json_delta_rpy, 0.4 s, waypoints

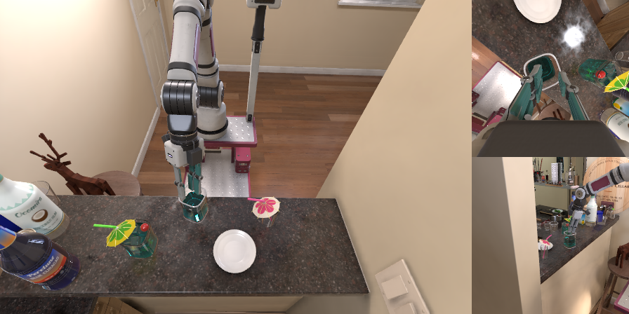R 708 -19 125, 31 -1 -95, 69 -69 23, 30. Camera 1053 86 634, -67 3 -74, 1 100 4

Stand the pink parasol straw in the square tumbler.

{"arm": {"position": {"x": 1.5, "y": 17.2, "z": 21.9}, "rotation": {"roll": -0.7, "pitch": 0.2, "yaw": 6.3}}}
